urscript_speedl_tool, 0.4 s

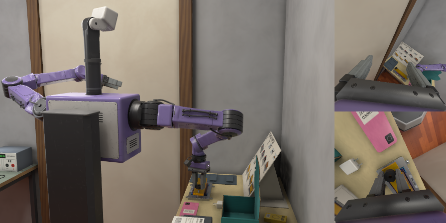R 144 578 1520, 0 100 0, -85 0 52, 30. L -272 114 1826, 91 32 24, 32 -20 -93, 94. Base. Camera 1446, 0 14 99, 100 1 0

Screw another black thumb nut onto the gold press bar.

speedl(in_tool([-0.001, 0.000, 0.004, 0.00, 0.00, 0.00]), a=5) # right
rq_move(190) # right
speedl(in_tool([0.000, 0.000, 0.000, 0.00, 0.00, 0.00]), a=5) # left
rq_move(0) # left
set_base([0.000, 0.000, 0.000])
